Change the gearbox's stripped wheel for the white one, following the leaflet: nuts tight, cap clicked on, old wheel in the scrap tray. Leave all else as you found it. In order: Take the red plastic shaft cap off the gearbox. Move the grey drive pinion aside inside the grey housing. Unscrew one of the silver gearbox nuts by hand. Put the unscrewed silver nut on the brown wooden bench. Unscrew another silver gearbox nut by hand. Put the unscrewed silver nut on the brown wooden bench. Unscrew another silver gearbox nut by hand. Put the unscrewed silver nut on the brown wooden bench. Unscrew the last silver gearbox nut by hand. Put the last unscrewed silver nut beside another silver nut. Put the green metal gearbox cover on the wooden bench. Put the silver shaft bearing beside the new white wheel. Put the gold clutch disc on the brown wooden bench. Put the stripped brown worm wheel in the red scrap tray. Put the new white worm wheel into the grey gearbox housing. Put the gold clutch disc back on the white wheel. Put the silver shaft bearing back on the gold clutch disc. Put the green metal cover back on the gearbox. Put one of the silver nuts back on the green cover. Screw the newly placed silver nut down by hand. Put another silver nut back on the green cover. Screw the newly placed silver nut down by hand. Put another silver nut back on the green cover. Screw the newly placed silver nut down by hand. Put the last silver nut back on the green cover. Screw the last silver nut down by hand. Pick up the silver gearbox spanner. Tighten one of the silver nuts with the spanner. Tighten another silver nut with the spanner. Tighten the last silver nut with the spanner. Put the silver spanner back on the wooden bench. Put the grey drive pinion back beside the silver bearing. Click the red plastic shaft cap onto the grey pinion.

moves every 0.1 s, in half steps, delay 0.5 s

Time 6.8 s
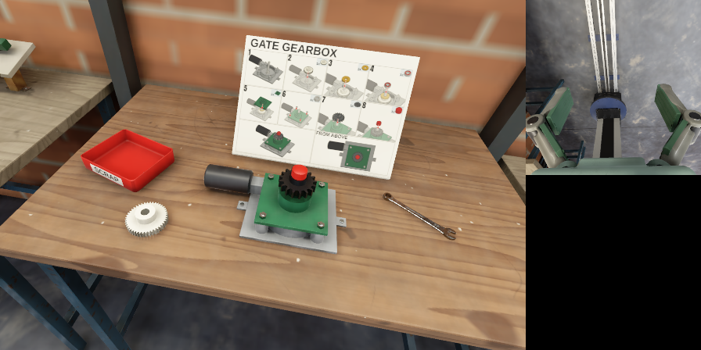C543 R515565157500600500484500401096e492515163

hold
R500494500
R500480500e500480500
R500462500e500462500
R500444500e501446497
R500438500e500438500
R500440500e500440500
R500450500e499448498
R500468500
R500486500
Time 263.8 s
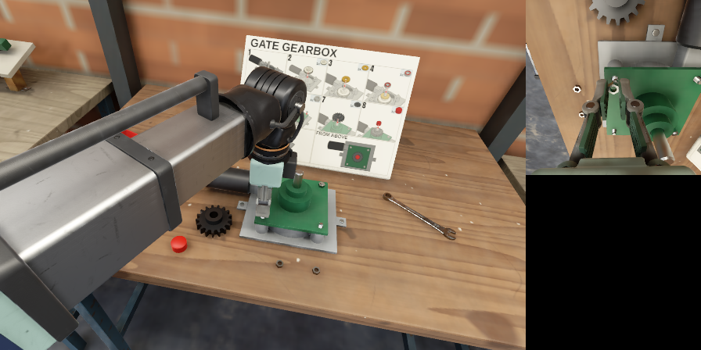C543 R509613341500600500497500600012e495556321

R500516500
R500520500
R500518500500508500500
R500510500500548500500
R500506500500594500500
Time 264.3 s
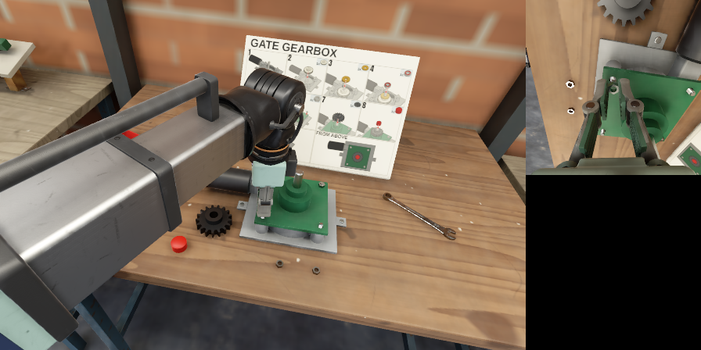C543 R509613342500600500494500600012e495556321

R500502500500630500500
R500502500500646500500
R500502500500652500500
R500502500500656500500
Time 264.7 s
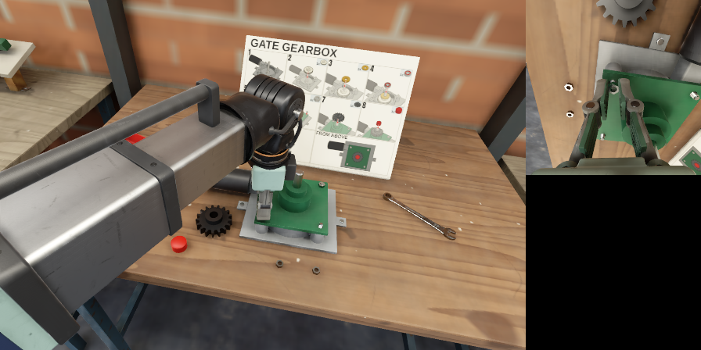C543 R509616341500600500496500600012e495559321

R500502500500656500500
R500502500500656500500
R500502500500656500500
R500500500501656502500
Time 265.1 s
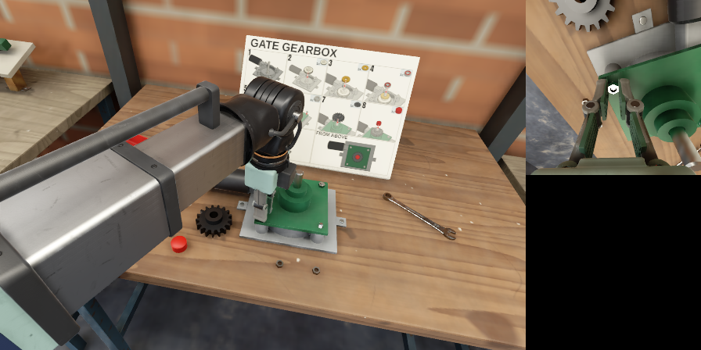C543 R509616342500600500560500580012e495559321

R500500500500656500500
R499500498500656500500
R499500498500656500500
R499500498500656500500
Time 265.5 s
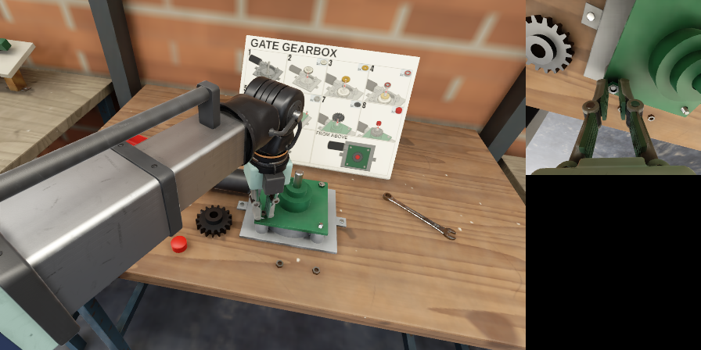C543 R509616342500600500600500496012e495559321

R499500498500656500500
R499500498500656500500
R500500500500656500500
R500500500500656500500
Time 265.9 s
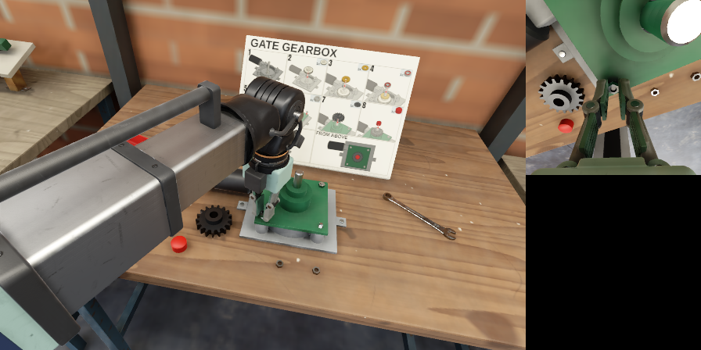C543 R509616342500600500570500429012e495559321

R500500500500658500500
R500500500500658500500
R500500500500656500500
R500500500502656499500
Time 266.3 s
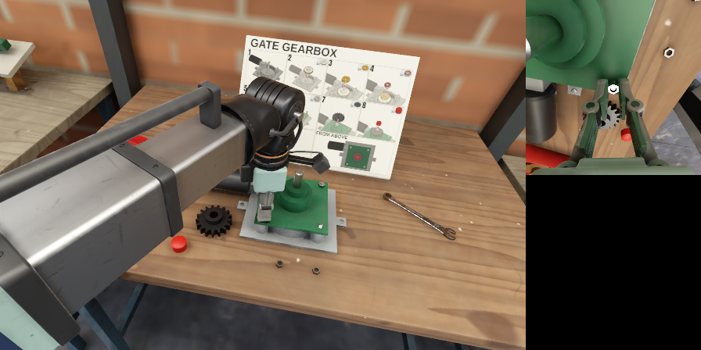C543 R509616341500600500492500400012e495559321

R500500500502656499500
R500500500502648499500
R500500500500608500500
R500500500500562500500
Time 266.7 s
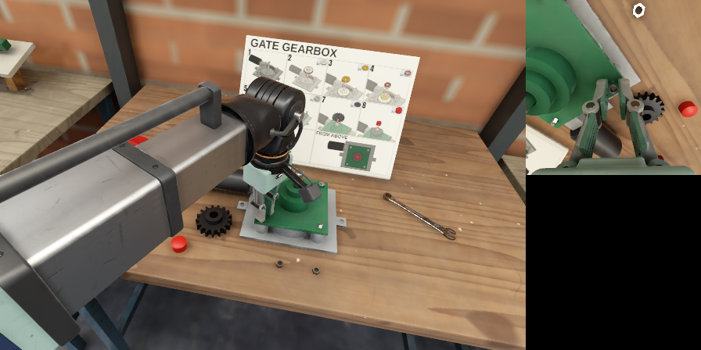C543 R509616341500600500419500442012e495559321

hold
hold
hold
hold
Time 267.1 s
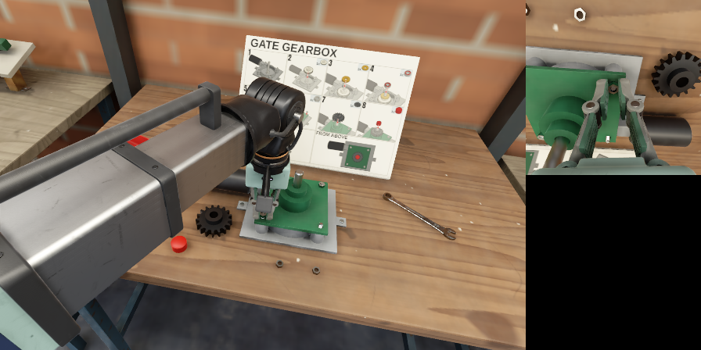C543 R509616341500600500402500521012e495559321

R500500500500500500510
R500500500500500500509
hold
hold
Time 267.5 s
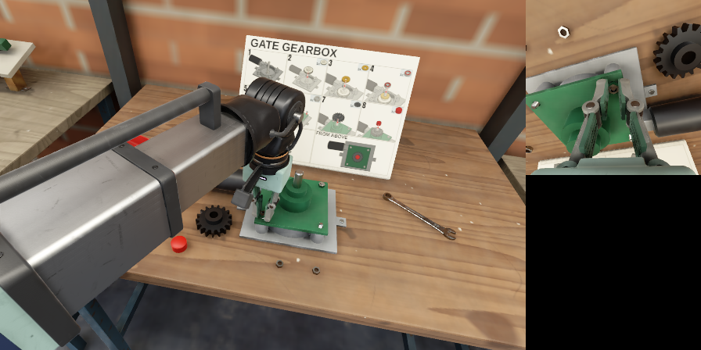C543 R509616341500600500408500539012e495559321

R500500500500474500500
R500500500500428500500
R500500500500384500500
R500500500500358500500
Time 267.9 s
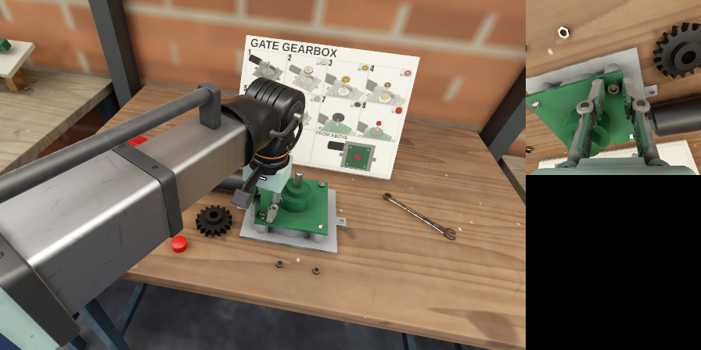C543 R509616341500600500408500539022e495559321

R500500500500348500500
R500500500500344500500
R500500500500342500500
R500500500500342500500
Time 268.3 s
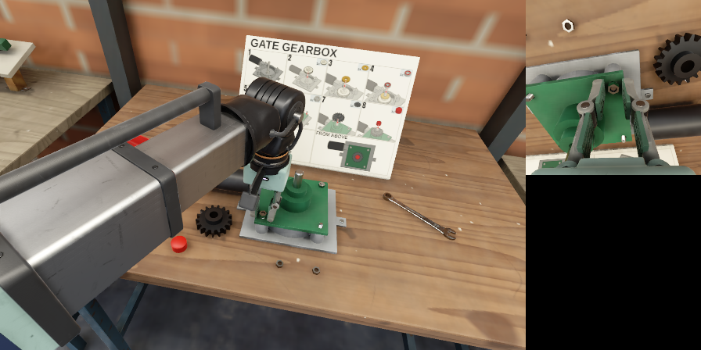C543 R509616341500600500400500500022e495559321

R500500500500342500500
R500500500500342500500
R500500500500342500500
R500500500500342500500
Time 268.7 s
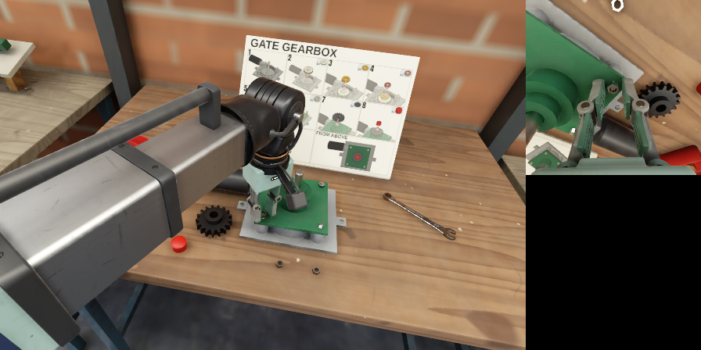C543 R509616341500600500427500432022e495559321

R500500500500342500500
R500500500500342500500
R500500500500342500500
R500500500500342500500
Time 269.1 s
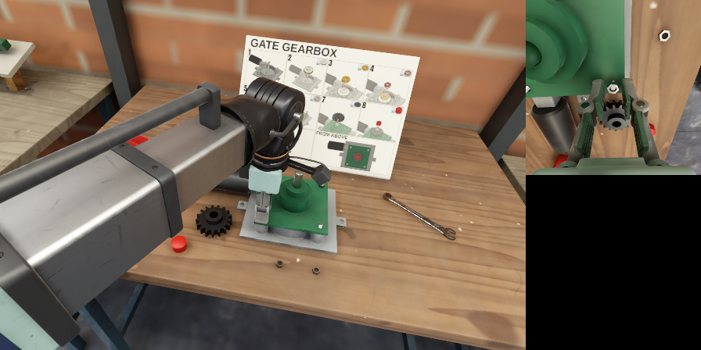C543 R509616341500600500516500401022e495559321

R500500500500342500500
R500500500500342500500
R500500500500342500500
R500500500500342500500
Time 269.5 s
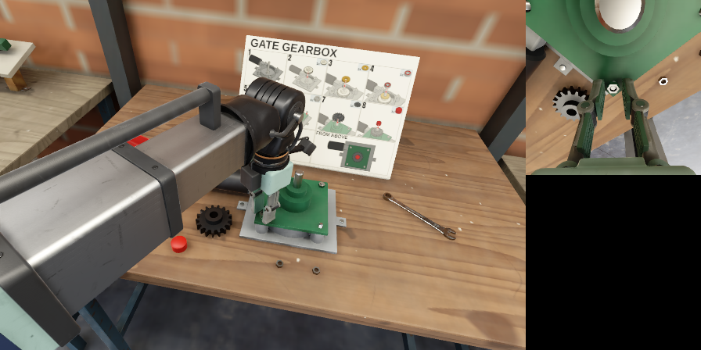C543 R509616341500600500586500449022e495559321

R500500500500342500500
R500500500500342500500
R500500500500342500500
R500500500500342500500
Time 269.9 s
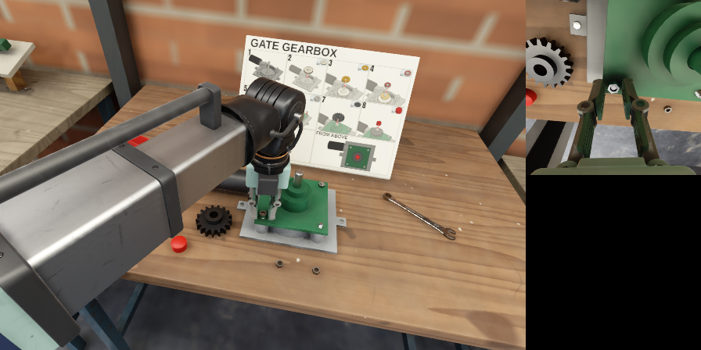C543 R509616341500600500597500522022e495559321

R500500500502366499479
R500500500502414499500
R500500500500458500500
hold
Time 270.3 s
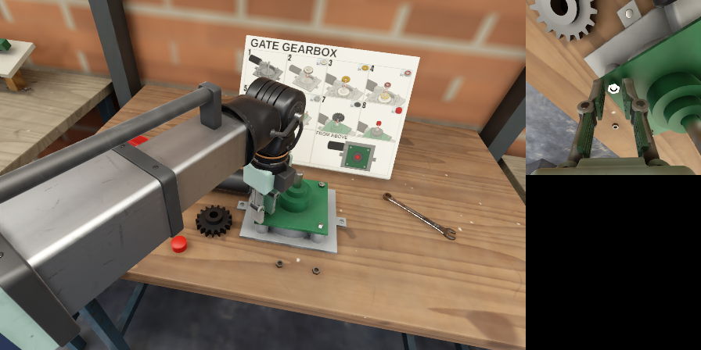C543 R509616341500600500536500593022e495559321

hold
hold
R500500500500526500500
R500500500500572500500
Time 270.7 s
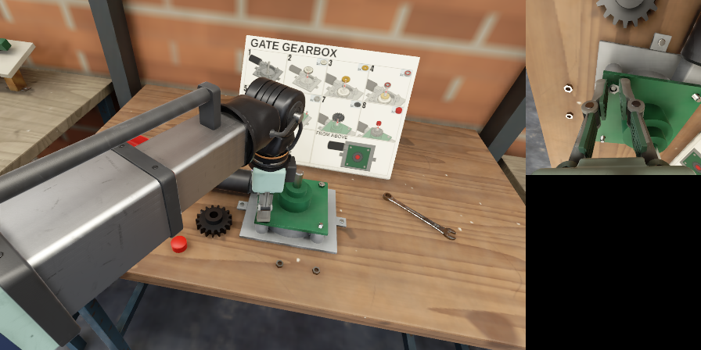C543 R509616341500600500489500599013e495559321

R500500500500616500500
R500500500500642500500
R500500500500652500500
R500500500500656500500
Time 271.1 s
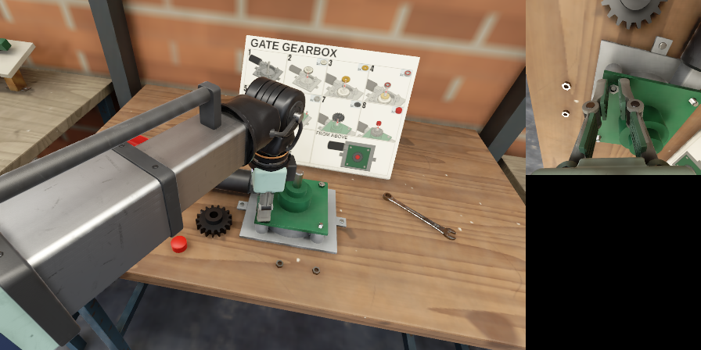C543 R509616341500600500494500600012e495559321

R500500500500658500500
R500500500500658500500
R500500500500658500500
R500500500500658500500
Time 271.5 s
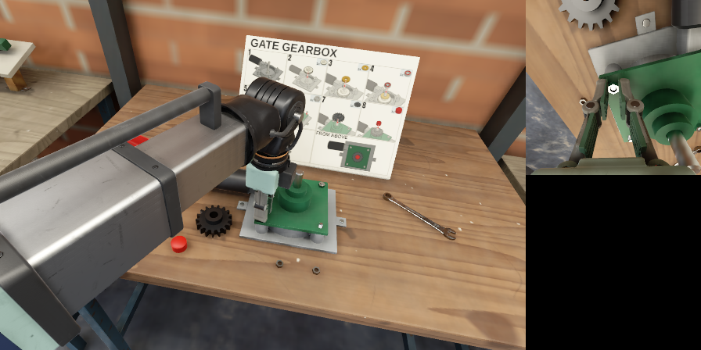C543 R509616342500600500564500577012e495559321

R500500500500658500500
R500500500500658500500
R500500500500658500500
R500500500500658500500
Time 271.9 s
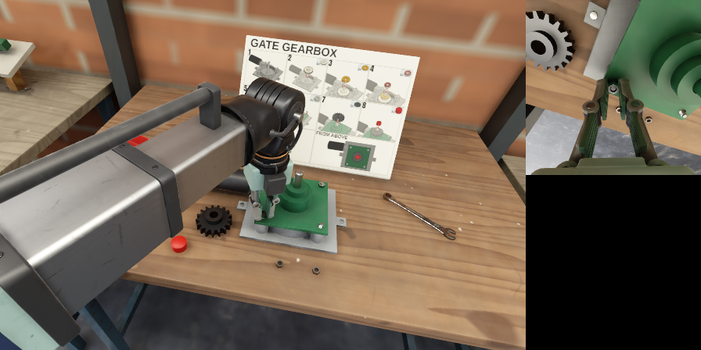C543 R509616342500600500599500511012e495559321

R500500500500658500500
R500500500500658500500
R500500500500658500500
R500500500500658500500
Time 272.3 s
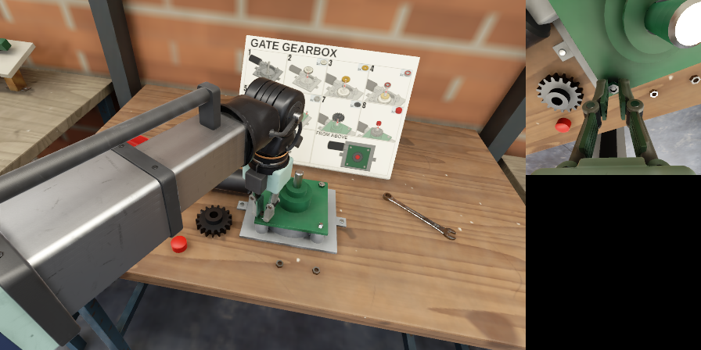C543 R509616342500600500565500424012e495559321

R500500500500658500500
R500500500500660500500
R500500500502660499500
R500500500502658499500
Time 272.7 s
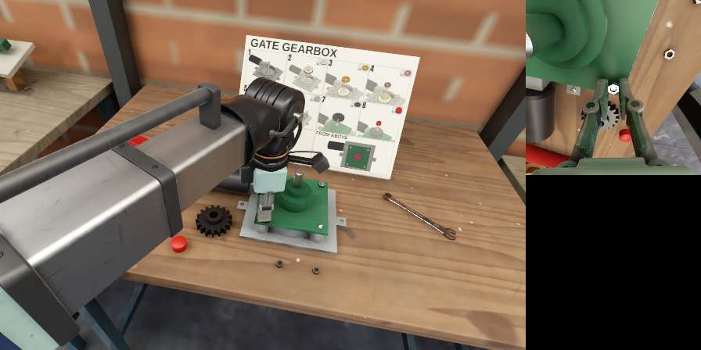C543 R509617341500600500494500400012e495559321

R500500500502658499500
R500500500500658500500
R500500500500632500500
R500500500500586500500
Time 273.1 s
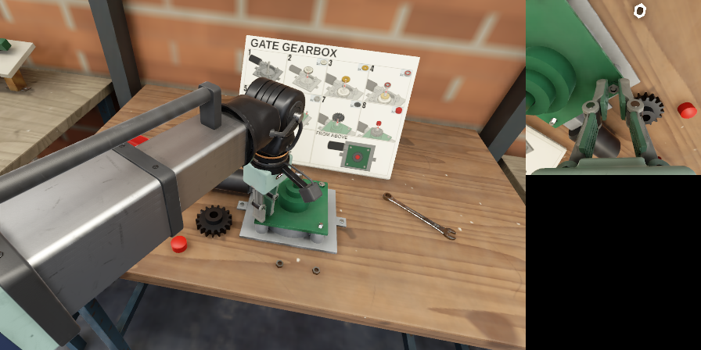C543 R509617341500600500413500450012e495559321

R500500500500542500510
R500500500500516500509
hold
hold
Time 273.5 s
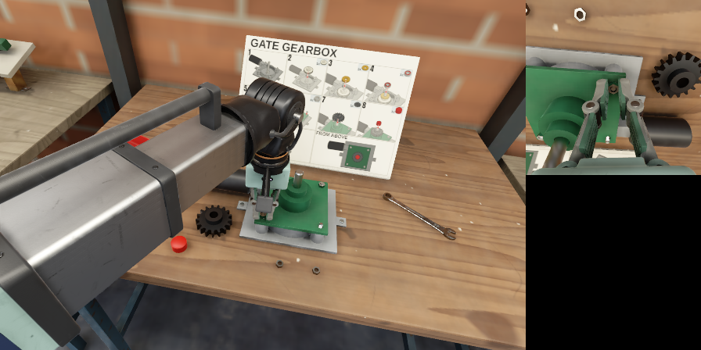C543 R509617341500600500404500528012e495559321

R500500500500474500500
R500500500500426500500
R500500500500382500500
R500500500500356500500
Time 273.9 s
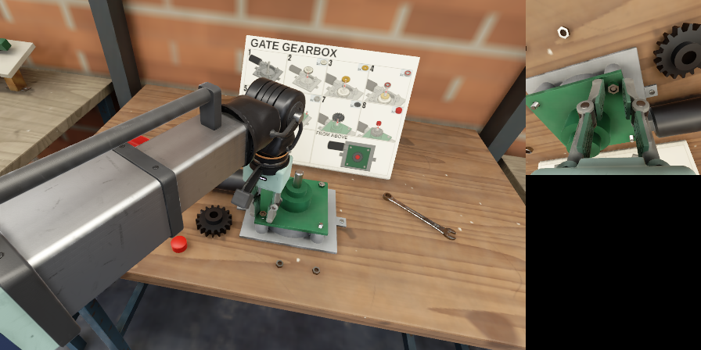C543 R509617341500600500408500539022e495559321

R500500500500348500500
R500500500500344500500
R500500500500342500500
R500500500500342500500
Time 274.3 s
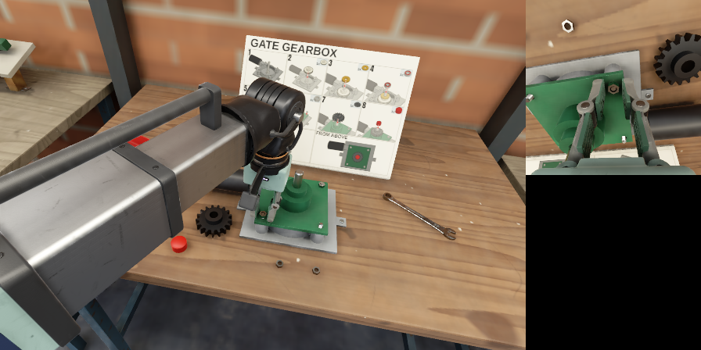C543 R509617341500600500400500500022e495559321

R500500500500342500500
R500500500500342500500
R500500500500342500500
R500500500500342500500
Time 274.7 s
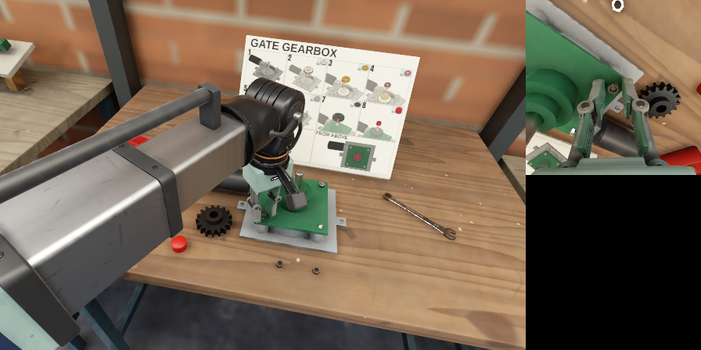C543 R509617341500600500427500432022e495559321

R500500500500342500500
R500500500500342500500
R500500500500342500500
R500500500500342500500
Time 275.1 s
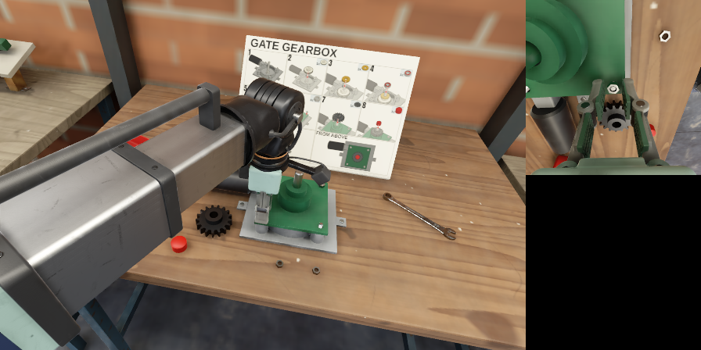C543 R509617341500600500505500400022e495559321

R500500500500342500500
R500500500500342500500
R500500500499342498500
R500500500499342498500
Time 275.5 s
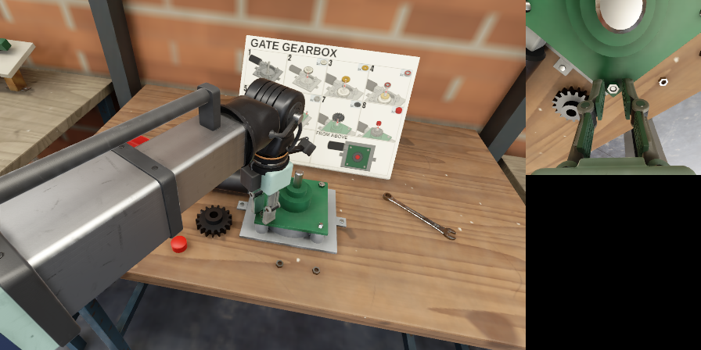C543 R509617341500600500586500449022e495559321

R500500500499342498500
R500500500500342500500
R500500500500342500500
R500500500500342500500
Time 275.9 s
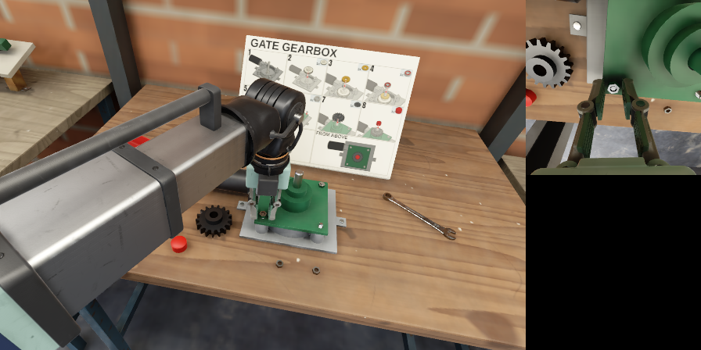C543 R509617341500600500594500533022e495559321

R500500500500368500500
R500500500500414500500
hold
hold
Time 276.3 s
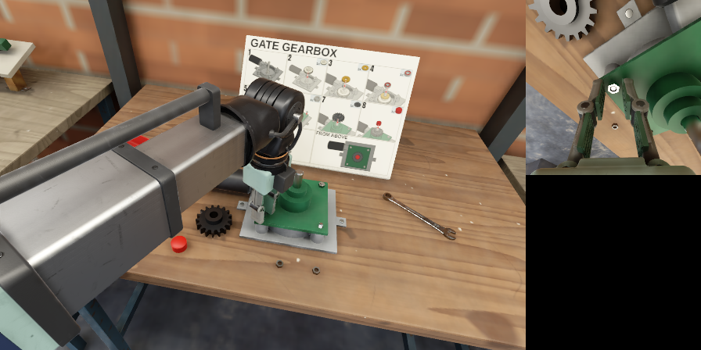C543 R509617341500600500535500594022e495559321

hold
hold
R500500500500500500479
hold
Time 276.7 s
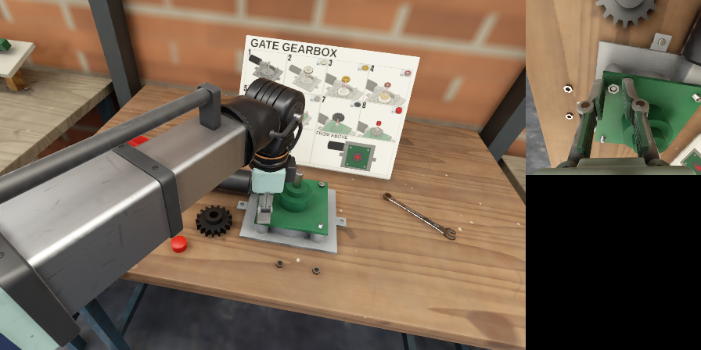C543 R509617341500600500489500599022e495559321

hold
hold
hold
hold
R500500500500508500500
